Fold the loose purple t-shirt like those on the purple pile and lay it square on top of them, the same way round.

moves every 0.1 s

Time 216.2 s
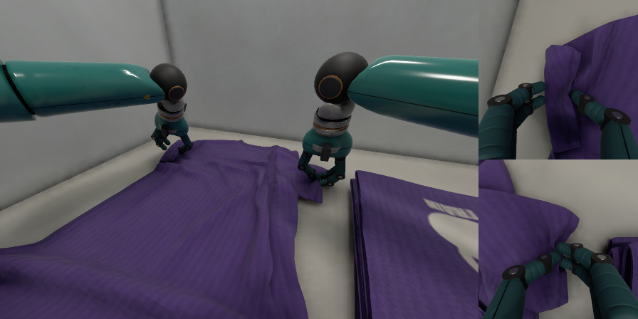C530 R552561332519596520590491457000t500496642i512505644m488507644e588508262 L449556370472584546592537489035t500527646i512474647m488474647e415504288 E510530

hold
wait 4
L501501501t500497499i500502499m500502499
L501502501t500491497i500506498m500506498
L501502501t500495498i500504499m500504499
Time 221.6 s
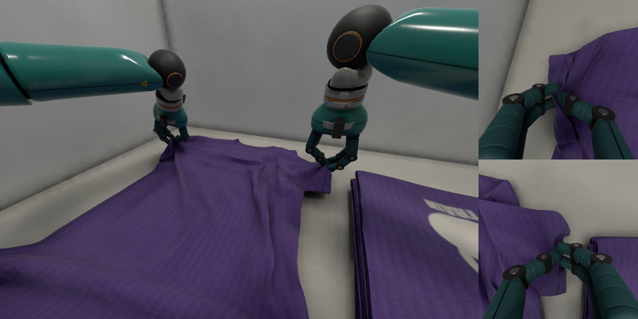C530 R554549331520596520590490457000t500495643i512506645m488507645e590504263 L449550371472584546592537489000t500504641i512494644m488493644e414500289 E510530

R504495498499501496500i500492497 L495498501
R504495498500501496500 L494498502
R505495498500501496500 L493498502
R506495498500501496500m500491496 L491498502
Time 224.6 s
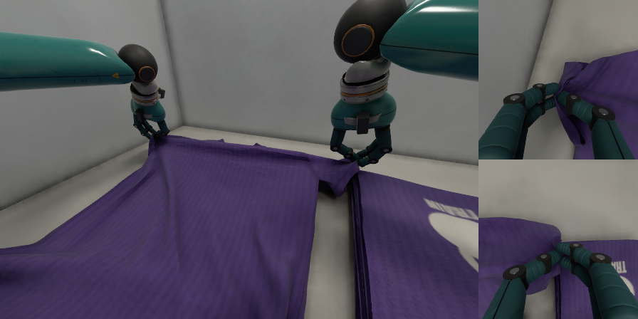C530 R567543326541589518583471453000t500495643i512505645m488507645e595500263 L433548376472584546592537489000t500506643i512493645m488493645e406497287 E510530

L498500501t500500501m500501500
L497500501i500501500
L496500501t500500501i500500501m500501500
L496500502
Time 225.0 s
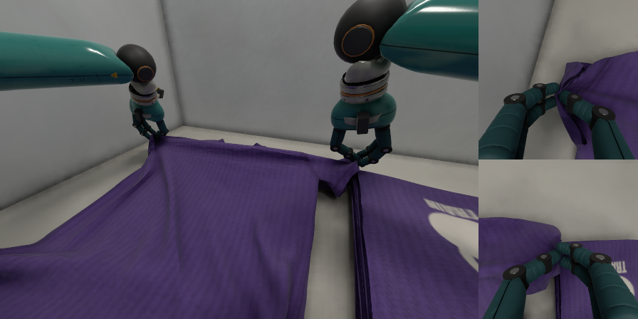C530 R567543326541589518583471453000t500495643i512505645m488507645e595500263 L431548376472584546592537489000t500509645i512493646m488493646e406496287 E510530

L496500502
L497500501
Rt500513493i500490495m500489495 L496500501
Rt500516492i500487494m500486494 L496500501
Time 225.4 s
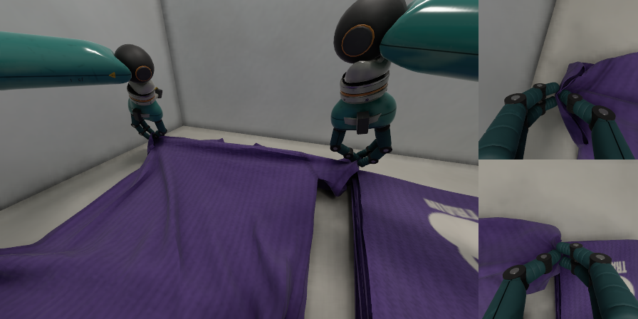C530 R567543326541589518583471453000t500495643i512505645m488507645e595500263 L430548377472584546592537489000t500509645i512493646m488493646e405496287 E510530

Rt500518489i500485492m500484492 L497500501
Rt500521487i500483491m500482491 Lt500498499
Rt500524484i500480489m500479489
Rt500525483i500479488m500478488
hold
hold
Lm500499501
hold
Lt500498499i500499500
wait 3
L498499501
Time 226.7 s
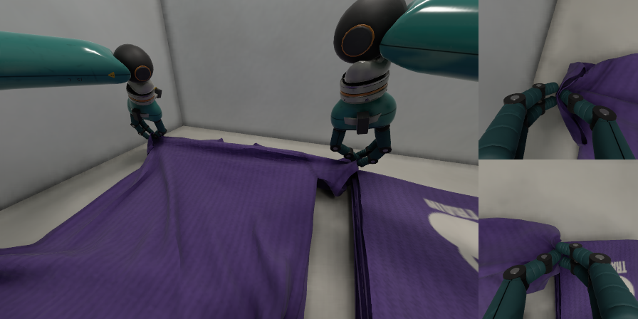C530 R567543326541589518583471453000t500496643i512505645m488506645e595500263 L430548377472584546592537489001t500511645i512492646m488492646e405496287 E510530

L496497501t500498500
L496496501
L496496502
L496497502
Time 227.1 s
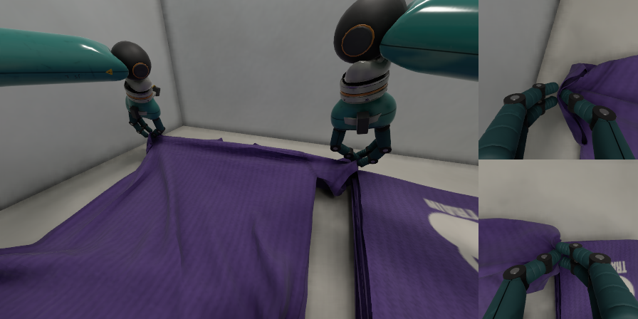C530 R567543326541589518583471453000t500496643i512505645m488506645e595500263 L429546378472584546592537489003t500512646i512492646m488492646e405495287 E510530

L495496501
L495496501
L496496502
L497498501
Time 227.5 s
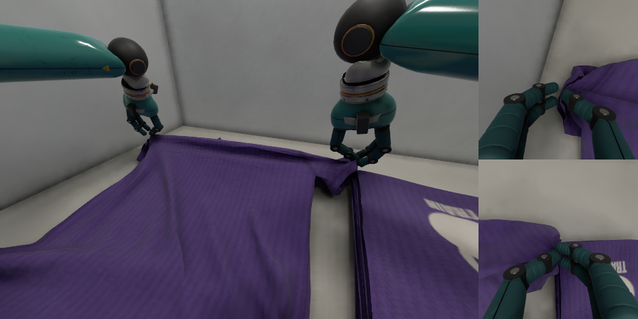C530 R567543326541589518583471453000t500496643i512505645m488506645e595500263 L427545378472584546592537489003t500512647i512492646m488492646e404494287 E510530

hold
hold
hold
hold
R500500500 L500500500500500500500
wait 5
L500502500
R502501500 L501503500
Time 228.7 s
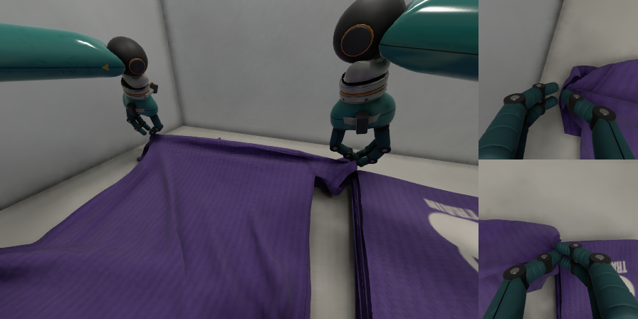C530 R566543326541589518583471453000t500496643i512505645m488506645e595500263 L427545378472584546592536489003t500512647i512492646m488492646e404494287 E510530

R503502500 L502505500
R504502500 L504506499
R504502499 L505507499
R504502499 L506507499
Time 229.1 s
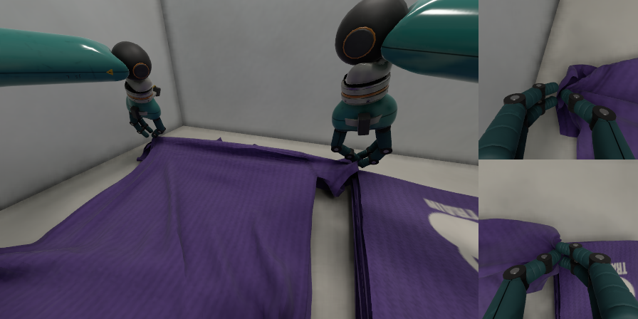C530 R568544326541589518583471453000t500496643i512505645m488506645e595500263 L429547378472584546592536489003t500512647i512492646m488492646e405495287 E510530

R504502499 L506508499
R504502500 L507508499
R503503500 L507507498
R503502499 L507506498
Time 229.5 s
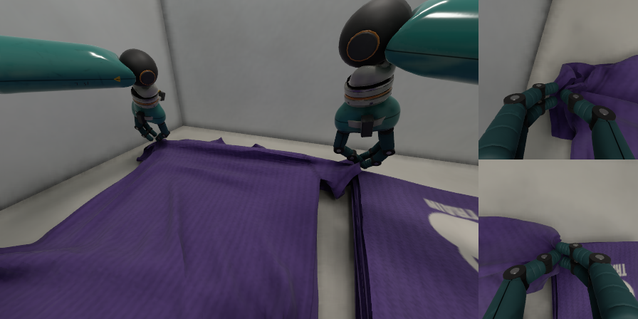C530 R569545326541589518583471453000t500496643i512505645m488506645e596500262 L432550377472584546592537489002t500511646i512492646m488492646e407497288 E510530

R503502499 L507506498
R503501500 L507506498
R503501500 L508506498t500497499
R502501500 L508506498
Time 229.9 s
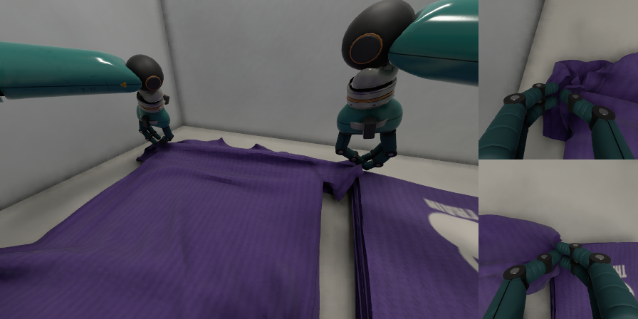C530 R570545326541589518583471453000t500496643i512505645m488506645e597500261 L435552376472584546592537489001t500510646i512492646m488492646e409498288 E510530

R502501499t500520488i500484492m500483491 L508505497
R503501499t500515492i500488494m500487494 L508505497i500501500
R503501500t500510495i500492496m500491496 L508505497m500501500
R502501500 L508505497
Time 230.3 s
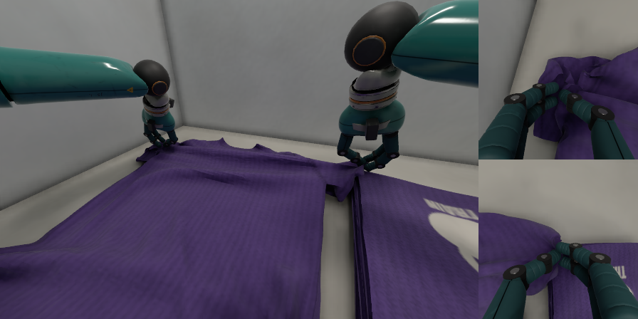C530 R571546326541589518583471453000t500495643i512505645m488506646e598501261 L439555375472584546592537489000t500509646i512493646m488492646e411500288 E510530

R502501500 L509504497
Rt500510495 L509504496
R502500500 L508503497
L507503497
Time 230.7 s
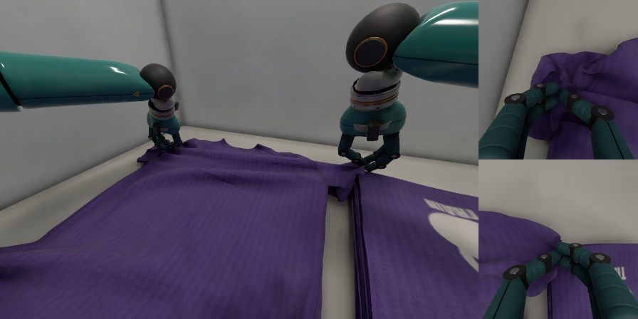C530 R572546326541589518583471453000t500495643i512505645m488506646e598501261 L443556373472584546592537489000t500509646i512493646m488493646e412501288 E510530

R501500499 L505502498
L504501498
hold
hold
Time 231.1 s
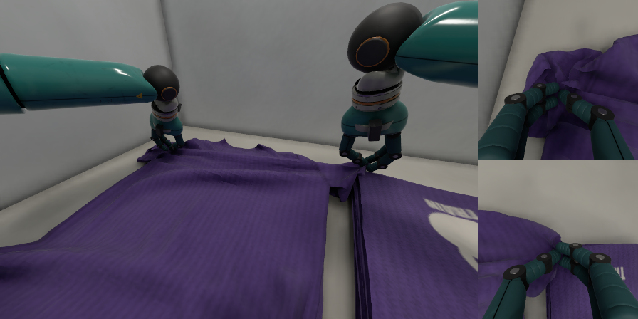C530 R572546326541589518583471453000t500495643i512505645m488506646e598501260 L444557373472584546592537489000t500508645i512493646m488493646e413501288 E510530

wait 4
Lt500501500i500499500m500499500
Lt500506500i500493500m500493500
Lt500513500i500487500m500487500
Lt500514500i500486500m500486500
hold
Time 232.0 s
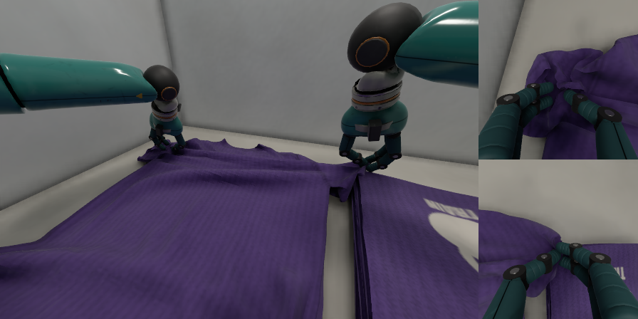C530 R572546326541589518583471453000t500495643i512505645m488506646e598501260 L444557373472584546592537489019t500519646i512483646m488483646e413501288 E510530

hold
hold
hold
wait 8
L500497500
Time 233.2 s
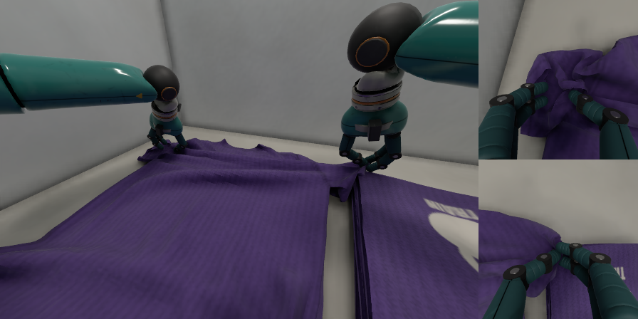C530 R572546326541589518583471453000t500495643i512505645m488506646e598501260 L444557373472584546592537489029t500524646i512478646m488478646e413501288 E510530

L500493500t500501500i500499500m500499500
L500488499
L501485498t500502500i500498500m500498500
L500481498
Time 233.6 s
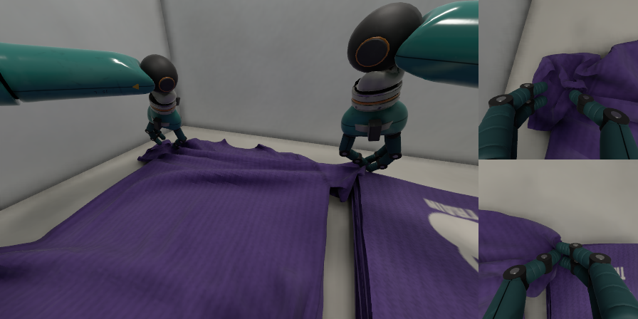C530 R572546326541589518583471453000t500495643i512505645m488506646e598501260 L444551372472584546592537489032t500525646i512477646m488476647e412499288 E510530

L499478498500500499500i500498500m500498500
L498478497500501496500t500501500
L498478497500502494500t500501500i500498500
L497478497500502494500t500501500m500499500e486495495
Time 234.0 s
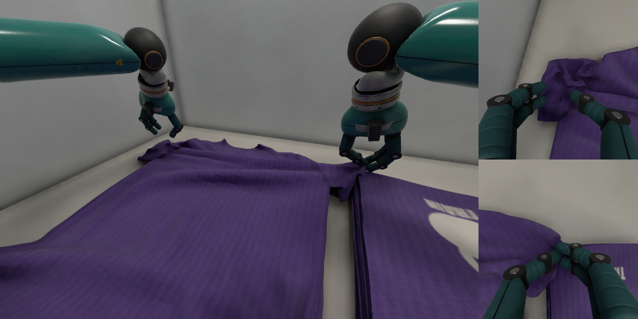C530 R572546326541589518583471453000t500495643i512505645m488506646e598501260 L444541371478586547594531487035t500526646i512475646m488475647e407495288 E510530

L497478497500502494500t500501500m500499500
L497479497500503494500t500501500m500499500
L497478497501503493500t500502500i500499500m500498500
L497479497501502493500t500501500m500499500
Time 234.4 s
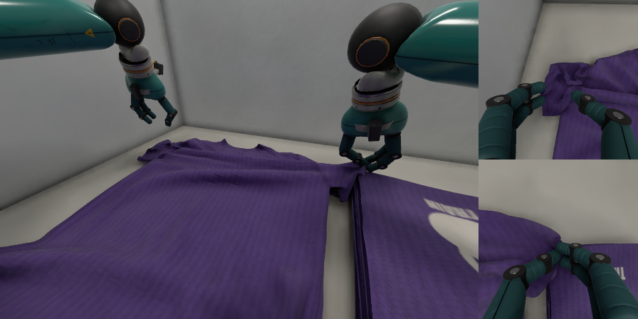C530 R572546326541589518583471453000t500495643i512505645m488506646e598501260 L443532369488587548596522484037t500528646i512474646m488473647e401493286 E510530

L497479497500502494500t500501500i500499500m500499500
L497481497500502494500i500499500
L496483497500502495500
L497487497500501496500
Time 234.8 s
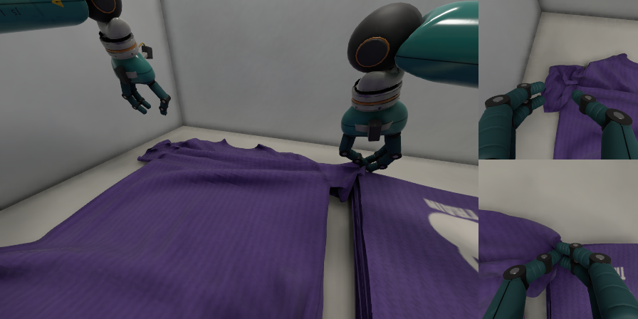C530 R572546326541589518583471453000t500495643i512505645m488506646e598501260 L441524368497587548597514481038t500528646i512473646m488473647e396489284 E510530

L498491498500501497500
hold
L500499500
hold
hold
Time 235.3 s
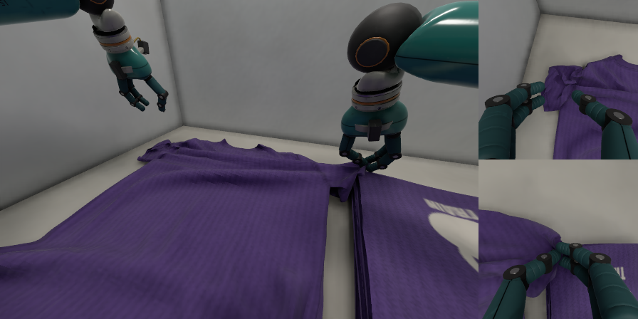C530 R572546326541589518583471453000t500495643i512505645m488506646e598501260 L441523367499588548597512480038t500528646i512473646m488473647e394488283 E510530

L498502502
L496505504499500500500
L494509506498500500500
L492511508498500500500
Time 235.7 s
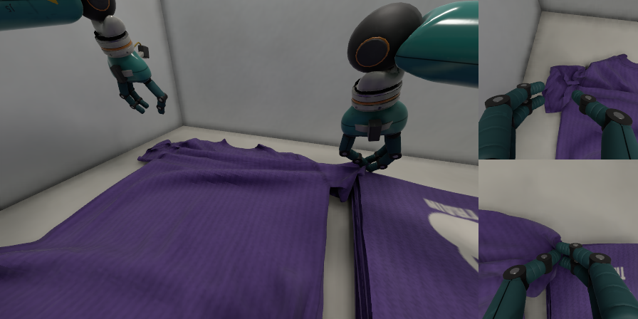C530 R572546326541589518583471453000t500495643i512505645m488506646e598501260 L439525369499588547597512480038t500528646i512473646m488473647e395489283 E510530

L490514509497500500500
L489516510496501500500
L490517510497501500500
L491517508497500500500
